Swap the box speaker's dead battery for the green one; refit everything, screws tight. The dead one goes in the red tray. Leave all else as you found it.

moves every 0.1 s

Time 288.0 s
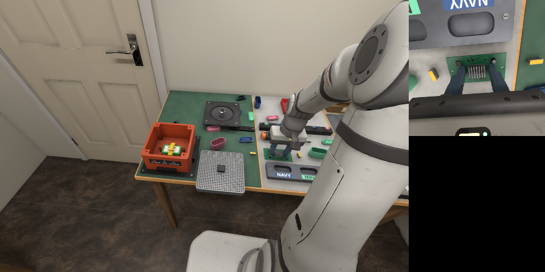C548 R571645354500600500401500512039e550522291 E508548

hold
R500500500500500500492
hold
R500500500500500500492
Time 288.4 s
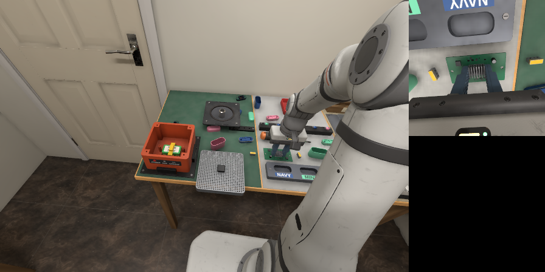C548 R571645354500600500401500512027e550522291 E508548

hold
R500500500500500500492
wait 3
R500491500
R500481500
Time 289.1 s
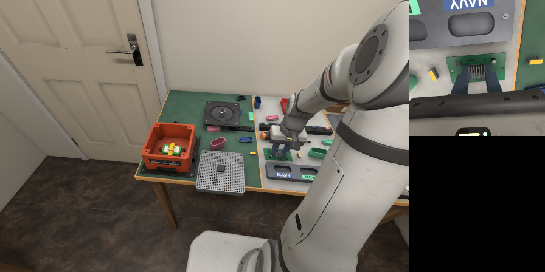C548 R571645354500600500401500512027e550522290 E508548

R500466500
R499456500
R493450500
R484452500
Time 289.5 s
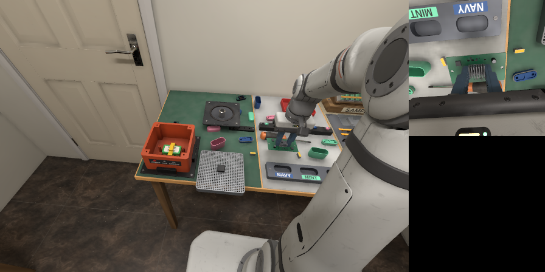C548 R570627354500600500401500512027e547518280 E508548

R469466500
R455483501
R446495501
R444499501
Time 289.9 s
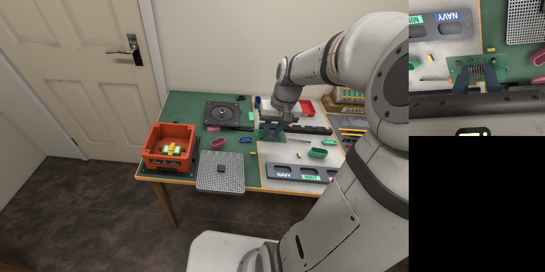C548 R556618355501600500401501512027e542517273 E508548

R444500500
R444500500
R444500501
R444501501
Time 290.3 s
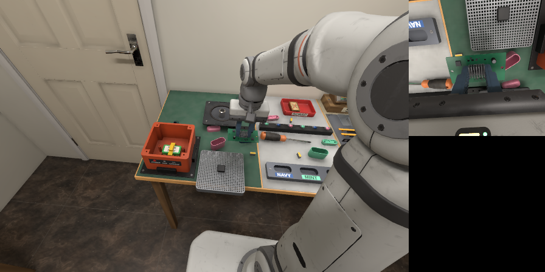C548 R530618355501600500401501512027e539517273 E508548

R444501501
R444501501
R444500501
R444501501
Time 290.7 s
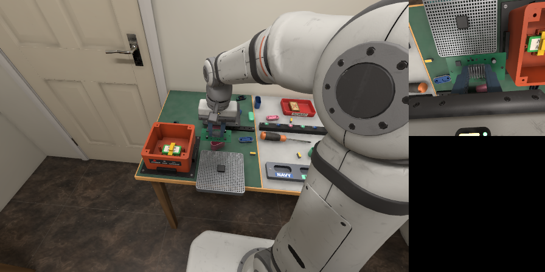C548 R507618356501600500401501512027e533518277 E508548

R444501501
R444501501
R444501501
R445504501
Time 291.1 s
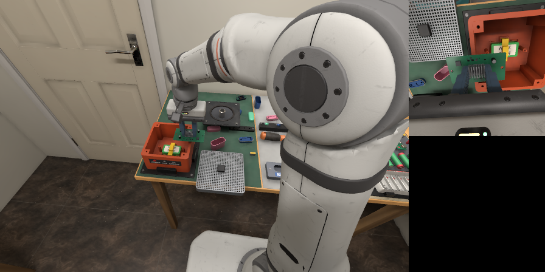C548 R487618356501600500401501512027e525520283 E508548

R454516501
R466528501
R482530501
R493523501
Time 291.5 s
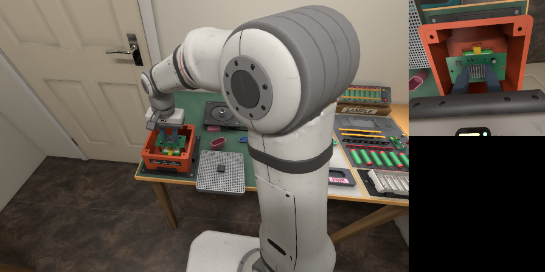C548 R470625357501600500401501512027e517524290 E508548

R499512500
hold
hold
R501500500
hold
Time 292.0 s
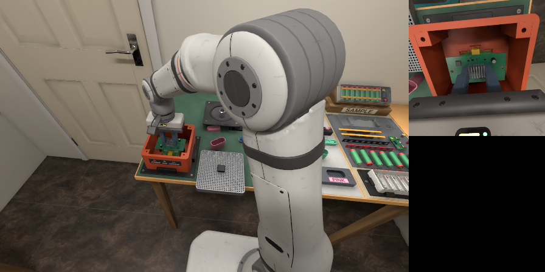C548 R469630357500600500401500512027e516525292 E508548

hold
hold
R500501500
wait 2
R501499500
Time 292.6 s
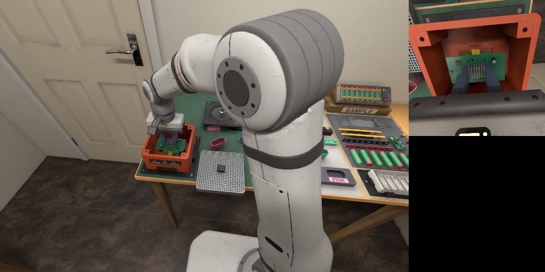C548 R469630357500600500401500512027e516525292 E508548

hold
R500501500
R500505499
R500508499
